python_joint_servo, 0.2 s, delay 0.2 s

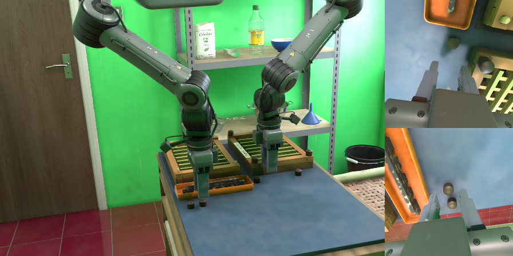R joints 63 8 -115 71 -55 -17 64, 406 -45 61, 0 0 -100, 100 0 0, 35. L joints 64 33 -122 98 -46 -27 60, 318 183 61, 0 0 -100, -100 1 0, 35. Torso joints 693. Base. Camera 1414 -254 594, -93 18 -33, 21 98 -5
right.servo_j([1.105, 0.147, -2.007, 1.245, -0.952, -0.289, 1.112])
right.gripper.move(0.035)
left.servo_j([1.121, 0.569, -2.133, 1.704, -0.798, -0.472, 1.051])
left.gripper.move(0.035)
torso.move(0.693)
base.move(0.000, 0.000, 0.000)

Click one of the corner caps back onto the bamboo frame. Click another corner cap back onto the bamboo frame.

left.servo_j([1.174, 0.605, -2.179, 1.759, -0.784, -0.463, 0.857])
